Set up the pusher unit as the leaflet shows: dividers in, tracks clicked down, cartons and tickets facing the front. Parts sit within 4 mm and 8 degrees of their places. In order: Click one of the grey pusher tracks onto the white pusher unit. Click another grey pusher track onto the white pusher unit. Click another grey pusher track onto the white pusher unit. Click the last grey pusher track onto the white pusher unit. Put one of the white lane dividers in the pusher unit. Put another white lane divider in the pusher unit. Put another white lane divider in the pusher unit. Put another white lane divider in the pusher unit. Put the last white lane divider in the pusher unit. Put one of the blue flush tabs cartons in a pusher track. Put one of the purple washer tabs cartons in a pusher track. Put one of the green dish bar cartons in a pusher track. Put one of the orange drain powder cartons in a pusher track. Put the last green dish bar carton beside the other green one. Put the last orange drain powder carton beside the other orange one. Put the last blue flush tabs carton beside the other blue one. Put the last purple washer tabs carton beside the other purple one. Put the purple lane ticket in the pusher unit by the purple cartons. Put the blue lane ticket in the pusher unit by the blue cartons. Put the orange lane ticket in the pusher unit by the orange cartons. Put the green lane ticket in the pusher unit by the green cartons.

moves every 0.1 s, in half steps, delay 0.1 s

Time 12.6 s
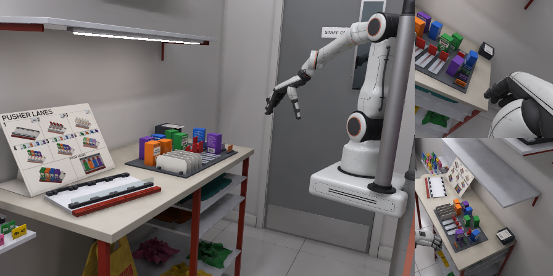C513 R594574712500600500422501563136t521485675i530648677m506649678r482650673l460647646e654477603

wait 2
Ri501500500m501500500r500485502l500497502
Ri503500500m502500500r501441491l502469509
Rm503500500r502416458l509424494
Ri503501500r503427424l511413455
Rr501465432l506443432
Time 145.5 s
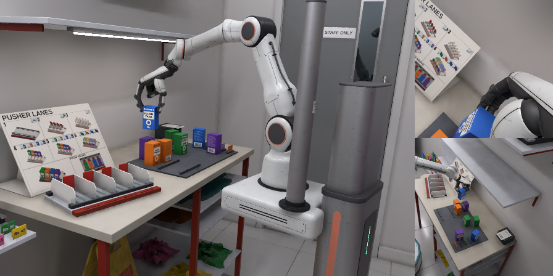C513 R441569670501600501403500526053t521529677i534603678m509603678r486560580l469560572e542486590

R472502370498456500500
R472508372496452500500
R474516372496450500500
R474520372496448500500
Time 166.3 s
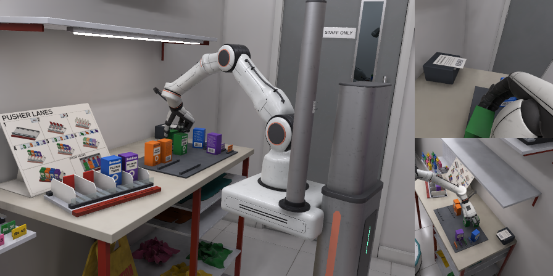C513 R461609731469592526564500577054t521529676i533604678m509604678r486557590l470557580e524510614

R502454498i500494499r500501496l501501497
R500442496r500501496l500501497
R494434483
R486432464500494500500r500501496l500501497
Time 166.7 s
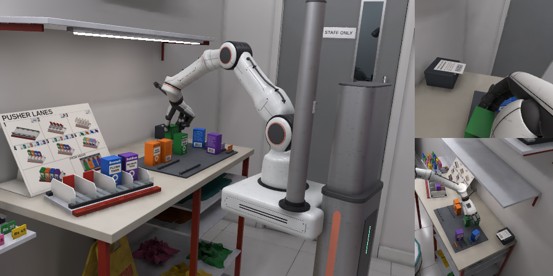C513 R461600731469592526564500576053t521528677i534602678m509603678r486558586l470558576e526507612

R478432435500476500500
R471430410500456500500r500501496l500501497
R463432391500446500500
R460444386500446500500
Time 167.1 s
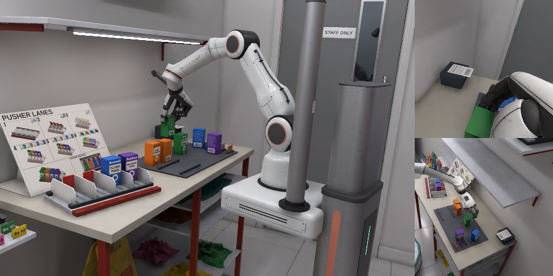C513 R456586718465592521550499586053t521528677i534602678m509603678r486559582l469559573e532496601

R456454384498446500500r499502499
R456460382498446502500
R457464380498446502500
R457470380498448500500
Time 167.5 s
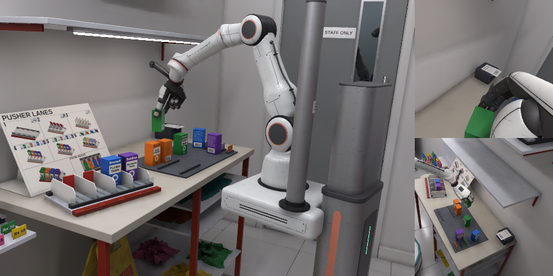C513 R446575689460592504508499600053t521528677i534602678m509603678r486561580l469559572e545483584

R455476379498448500500
R455480379498448502500
R456482384498448502500
R456486388496450501500
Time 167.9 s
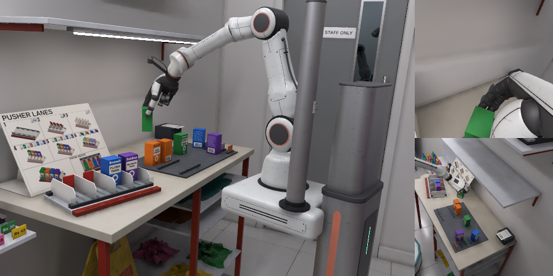C513 R437571662462592490471499596053t521528677i534602678m509603678r485561580l469559572e551480576

R454490385496450501500
R454492383498450502500
R453492379498448502500
R449494375496446501500t502511498
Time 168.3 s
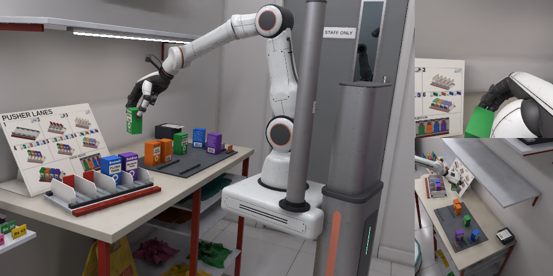C513 R428569637469592477438499579053t521528677i534602678m509603678r485561580l469559572e552479573

R447498375496444501500
R447502373496442501500
R447504373496442501500
R447504375496440501500
